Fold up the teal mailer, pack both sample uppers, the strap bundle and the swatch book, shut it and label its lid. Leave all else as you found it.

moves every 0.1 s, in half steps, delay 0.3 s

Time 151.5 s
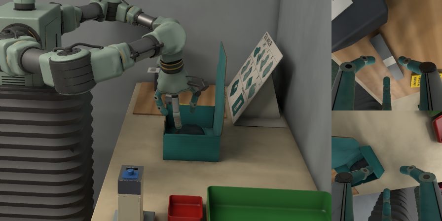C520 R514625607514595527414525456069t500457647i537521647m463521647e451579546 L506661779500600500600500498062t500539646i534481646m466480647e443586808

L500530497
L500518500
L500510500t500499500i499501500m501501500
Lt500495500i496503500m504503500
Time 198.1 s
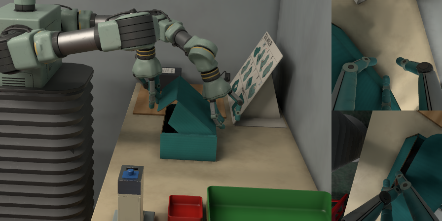C520 R492637673507599512599495485038t500534629i517524657m484508655e483566598 L555652670538593499592462496050t500533647i529482647m472482647e492586728

R521520498i500497499
R514512500t500501499i499495500
Ri496490500 Li501495501m499497501
Rt500502498i496491500 Lm499498501
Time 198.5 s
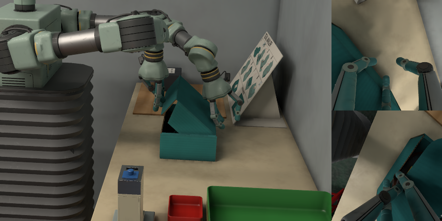C520 R495640672501599510600499496037t500533631i517524656m484508655e483568599 L555652670538593499593462496050t500533647i529482646m472482646e492586728

Ri496493499 Li501496501
Lm499498500
Rt500503498 Lm499498500
R500500503500500503500 Lm499498500
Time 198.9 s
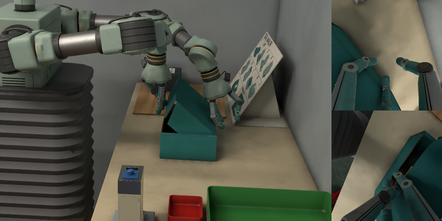C520 R497642672501599510600499496032t500532631i515516656m484508655e484569599 L555652670538593499593462496051t500533647i529482647m471482647e492586728

R499504501501500504500 Li500496500m499498500
R499510501501500507500t500501499
R500516500501500510500t500502499 Lm499498500
R500520500501500510500
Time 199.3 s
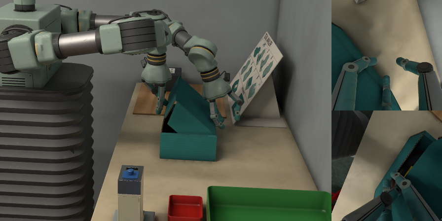C520 R497642672501599510600500496029t500533631i512513655m484508655e484569599 L555652670538593499593462496050t500533647i529483647m471483647e492586728

R501524501501500510500t500502499 Lm499498500
R501526501500500508500
R500526500501500507500 Lm499499500
R499526501
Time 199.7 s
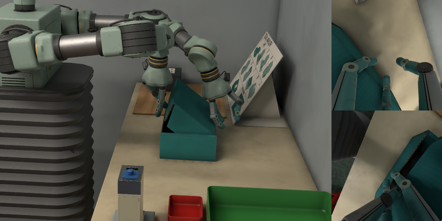C520 R497645672496599510600504496030t500534630i512513655m484508655e484571599 L555652670538593499593462496050t500533647i529483647m471483647e492586728

R499524501t500503498
R499522501
R499518501
R499510501t500502498
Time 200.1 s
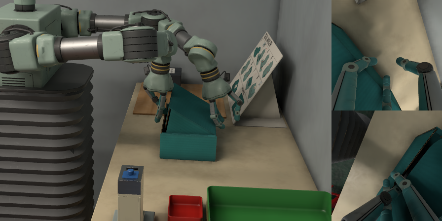C520 R497649672492599511600508496029t500533631i512513655m484508655e485575599 L555652671538593499593462496050t500533647i529483647m471483647e492586728

R499504501
Rt500502498 Li500496500
hold
hold
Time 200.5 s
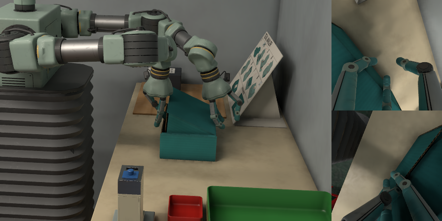C520 R496653672492599511600508496030t500534630i512513655m484508655e485578600 L555652670538593499593462495050t500533647i529483647m471484646e492586728

R500498500 L496492499499498504500
R500498500500500497500 L497478500500498511500
R500500500500500494500 L500456500500500520500
R499500501500500492500 L496438501500500525500i501497500m501500500
R499502501500500492500 L470434502500500531500i501499500
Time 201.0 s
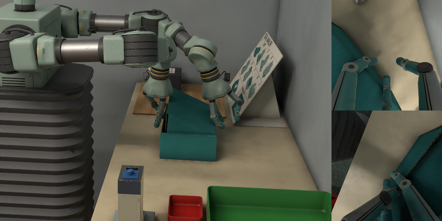C520 R496653672492599511600508496030t500534630i512513655m484508655e485578600 L554652671537593499593463496049t500533647i528484646m471484646e492586728

R497502500500500492500 L438442503502500535500i500502500m501501500
L407456506502500538500i500503500m500501500
L393472509502500538500
R499496501t500499500 L404494509502500533500i500502500
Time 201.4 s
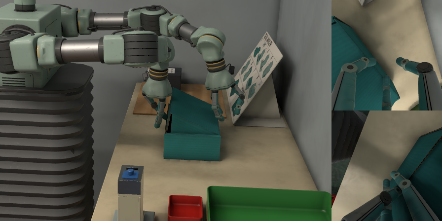C520 R496654672496599511600504496031t500535629i512513655m484508655e485577600 L553644671524597499597476496051t500533647i529480647m471483647e491581723

R494494500 L425514507503500525500
R484484496 L451526504501500513500
R474472486500504500500t500500501 L466532503500500503500
R469462458503514497500t500501500 L473538502499500493500
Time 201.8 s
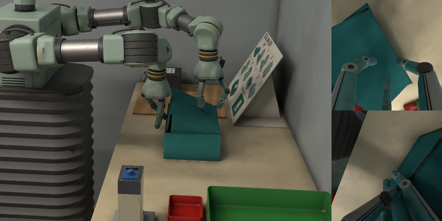C520 R496654672499599511600502496031t500535629i512513655m484508655e485577599 L537639671504600500600496496050t500533647i529483647m471484646e491576727

R466456427506524497500t500500501 L476534502500500486500i500498501m500498501
R466454396507534496500 L480534500500500483500i500497501m500497501
R467454380507538496500 L483532500499500484500
R468456373508542497500 L489530500499500487500
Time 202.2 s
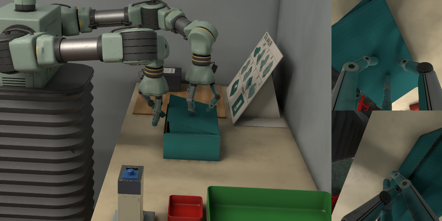C520 R494651670499599511600501494030t500534630i512513655m484508655e484575596 L531644672500600500600500496048t500533647i528485646m472485646e491578730

R471456379508542497500 L493522501i501498500
R473456391508544500500 Li501497501m498498501
R477454407508546503500
R478454419509546506500 Li500495502
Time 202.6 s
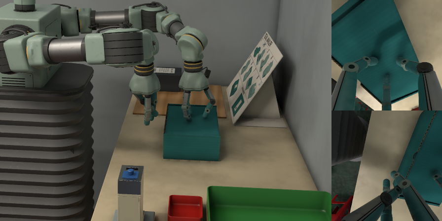C520 R489644652505599515596500473030t500534630i512513655m484508655e475571575 L529648672509600499600491496048t500533647i528484646m472484646e491581734

R480452427509548506500 Lm497496502
R480452429509548506500 Li500494502
R478452431509548506500 L497518503m497495502
R478452431509546506500
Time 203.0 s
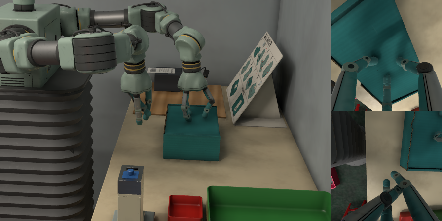C520 R485636634509598519586502449030t500534630i512513655m484508655e461571556 L528649672510600499599490496048t500533647i529486645m473485646e491581735

R478454431509546506500 Li501494503m496495503
R478454431509546506500 Li501493503
R480454432509546506500
R481460442507540507500 Lm495494502
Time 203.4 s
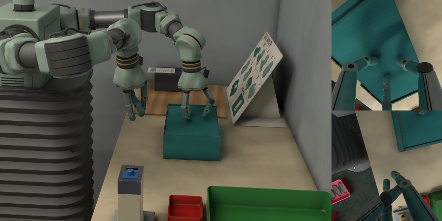C520 R482628622512597522569508428030t500534630i512513655m484508655e448570545 L528649672510600499599490496048t500533647i529485646m473485646e491581735

R487468456506532506500 Li501492502m495494502
R491480475
hold
R499496499500502500500 Lm495494502
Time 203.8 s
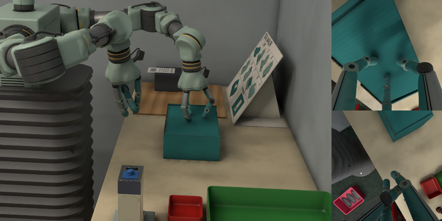C520 R479621611514596523547514413030t500534630i512513655m484508655e434571537 L528648672510600499599490496048t500533647i528485646m473485646e491581735

Li502492502m494494502
Li502491503
hold
L496512501
L496500501
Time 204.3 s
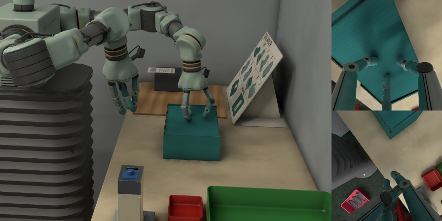C520 R478619607515596524540516410030t500534630i512513655m484508655e431572536 L529648672510600500599490496049t500533647i528484646m472484646e491581735

L493480504500502500500m494494503
L490456507501504499500i504491502
L483440526504510499500m498498501
L469440551510518501500i500505498m503504498
L454456578516528507500t500499500i498508498m505505498
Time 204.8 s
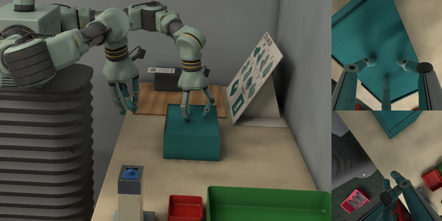C520 R478619607515596524540516410030t500534630i512513655m484508655e431572536 L528647672509600500599491495056t500533647i529478649m468479649e491580735

L444470596521534510500m505505498
L441478605524538510500t500498499i496505498m505503498
L438480608524540510500t500499500i499502499m502502499
L437480609524540510500t500498499i497502499m503502499
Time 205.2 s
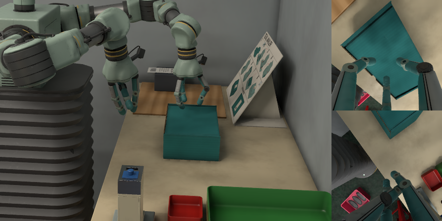C520 R478619607515596524540516410030t500534630i512513655m484508655e430572536 L523639680508600505598492483052t500533647i529482647m470482647e489573740

L434480609524540510500t500495499i494504498m506504498
L434480609526540511500t500499500i498501500m501501500
L435482608526540511500t500496499i494503498m505503498
L437482609526540511500t500502501i503498501m498499501
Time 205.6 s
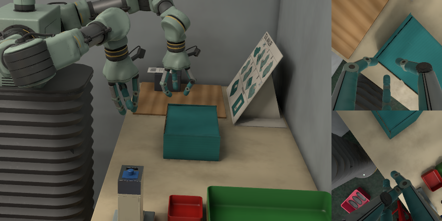C520 R478619607515596524540516410030t500534630i512513655m484508655e430572536 L513635698506598517592501461045t500531646i526485646m474485646e485565752

L437482609524540510500
L438482611524540513500t500502501i503498502m497498502
L441486611524540515500
L448494612524538518500t500498500i498501500m502501500
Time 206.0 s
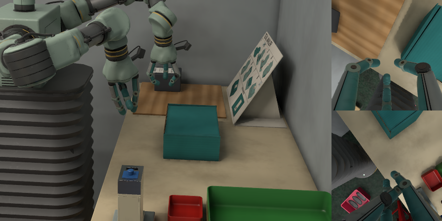C520 R478619607515596524540516410030t500534630i512513655m484508655e430572535 L502633717506595530580514441039t500529646i524486645m476487645e479558762

L457502615524536521500t500494499i493504498m507504498
L465510618523534523500t500498499i497502499m503501499
L471514620523534525500t500501501i501500501m499499501e463504557
L474516620523534525500t500502501e464522565
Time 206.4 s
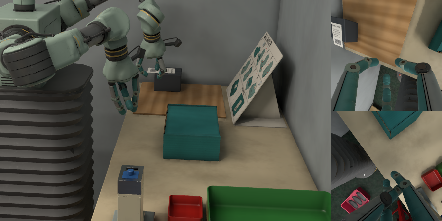C520 R478619607515596524540516410030t500534630i512513655m484508655e430572535 L493631735506591541563529428041t500529646i525486646m475486646e471552773

L474518620523534525500i502499501m498499501e462530567
L472520619523534525500e459530561
L472518619524534524500e455530560
L472516619524536524500t500499500i499500500m501501500e451524555
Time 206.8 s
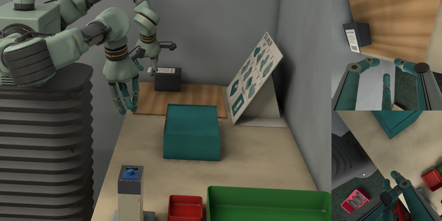C520 R478619607515596524540516410030t500534630i512513655m484508655e431571535 L488633756502586552542546422039t500528647i524486647m476486647e463551783

L472518619526536525500e448526555
L476520615523534525500t500497499i496502499m503502499e448530553
L482526606520530523500t500499500i499501500m501500500e451544550
L496534586516522515500e466552540
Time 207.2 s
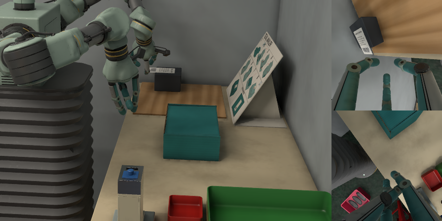C520 R478619607515596524540516410030t500534630i512513655m484508655e430571535 L483636776502579562519561423039t500527647i524486647m476486647e455557794

L514548562510514510500e492552520
L526552537e513544504
L528548522
L520534511
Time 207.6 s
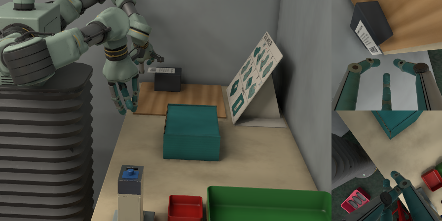C520 R478619608515596524540516410030t500534630i512513655m484508655e430571535 L481641793503572569499570428036t500526647i522487647m478487647e446563803

hold
hold
L500498500
hold
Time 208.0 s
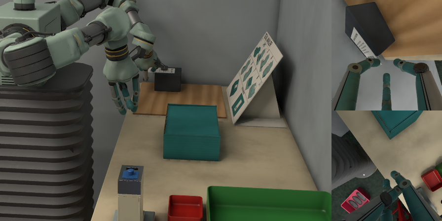C520 R478619607515596524540516410030t500534630i512513655m484508655e431571535 L485649797503571571496571429036t500526647i522487647m478487647e448569803

hold
hold
hold
hold
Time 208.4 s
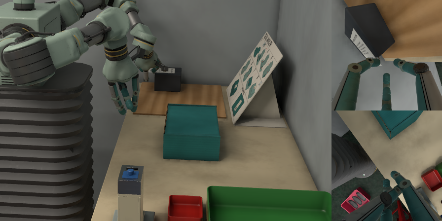C520 R478619608515596524540516410030t500534630i512513655m484508655e431571535 L486650797503571570496571429036t500526647i522487647m478487647e448570803

L499496499
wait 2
L500498508
L500498520
L500498534
L500498542
L502498547
L502496544
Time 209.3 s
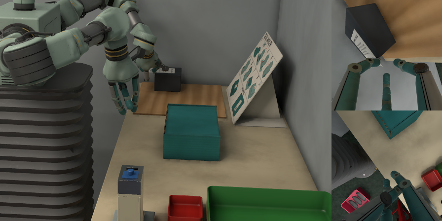C520 R478619607515596524540516410030t500534630i512513655m484508655e431571535 L486650798503571570496570429036t500526647i522487647m478487647e447570804

L502496535
L499498527
L499498516
hold
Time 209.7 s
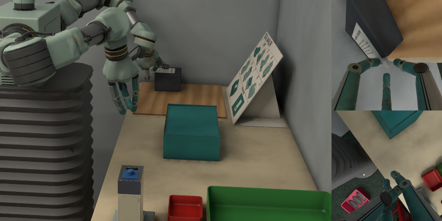C520 R478619608515596524540516410030t500534630i512513655m484508655e431571535 L486649805503571570496570429036t500526647i522487647m478487647e442571807

hold
Lt500496500i496502500m504503500
Lt500495500i495502500
Lt500495500i495503500m504503500
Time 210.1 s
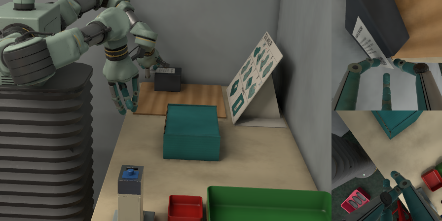C520 R478619608515596524540516410030t500534630i512513655m484508655e431571535 L487650809503571570496570429036t500526647i522487647m478487647e440572808

Lt500495500i495503500m505503500
Lt500495500i495503500m505503500
Lt500495500i495503500m505503500
Lt500495500i495503500m505503500
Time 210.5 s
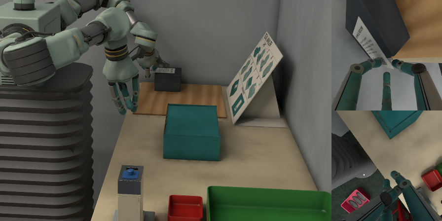C520 R478619608515596524540516410030t500534630i512513655m484508655e431571535 L487650809503571570496570429027t500522647i518489647m481489647e440572808

Lt500495500i495503500m505503500
Lt500495500i495504500m505503500
Lt500495500i494504499m505503500
Lt500495500i494505499m505503500
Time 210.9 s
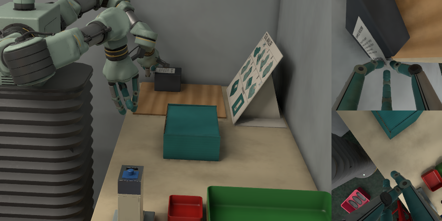C520 R478619608515596524540516410030t500534630i512513655m484508655e431571535 L487650809503571570496571429015t500516647i513492647m486492647e440572808

Lt500495500i493505499
Lt500498498i496504497m504502497
Lt500495496i493507494m508505494
Lt500492495i490509492m511508492
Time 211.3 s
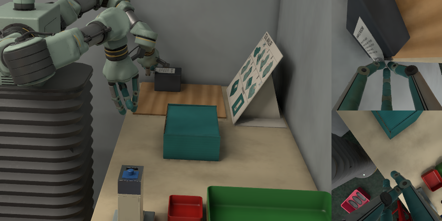C520 R478619607515596524540516410030t500534630i512513655m484508655e431571535 L487649809503571571496571429005t500510647i509493648m491495648e440572808

Li489509492m511507493
hold
Lt500494497
hold
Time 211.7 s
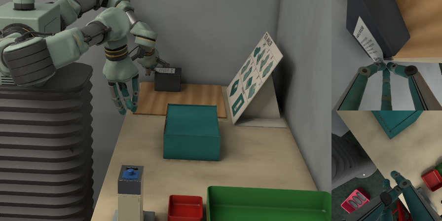C520 R478619608515596524540516410030t500534630i512513655m484508655e431571535 L487649809503571571497571429001t500508646i506494647m493495646e440572808

L499494499
L499486499
L499476499
L497466497
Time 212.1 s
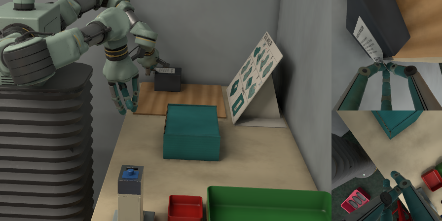C520 R478619608515596524540516410030t500534630i512513655m484508655e431571535 L487649809503571571496571429000t500507646i506494646m494495646e440572808

L497454497
L496446499
L497436500
L497432500
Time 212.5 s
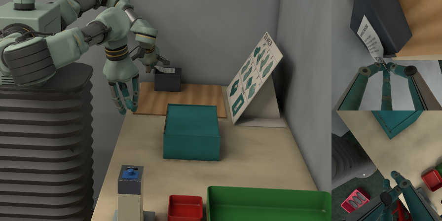C520 R478619608515596523540516410030t500534630i512513655m484508655e431571535 L487646809503571570496570429000t500508646i506495646m494496646e438571809

L497436500
L499448499
L499468499
hold
